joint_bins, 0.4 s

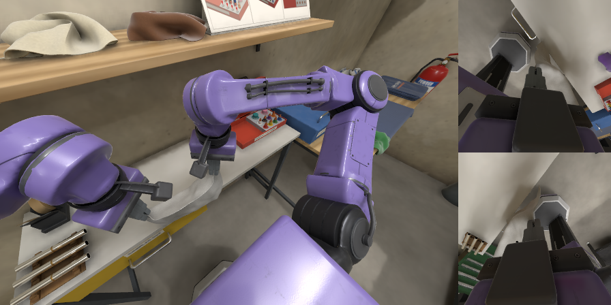R joints 137 59 79 133 -20 -114 150, 329 -167 221, 9 1 -100, -63 -77 -7, 2. L joints 137 29 80 121 97 98 -84, 328 26 222, 10 -2 -99, 63 -77 8, 2. Torso joints 672. Base. Head -38 48. Camera 112 -49 557, 53 -41 -74, -62 -79 0

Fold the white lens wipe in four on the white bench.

143 107 127 117 145 129 148 1 140 142 129 131 132 145 125 1 128 128 128 128 128 128
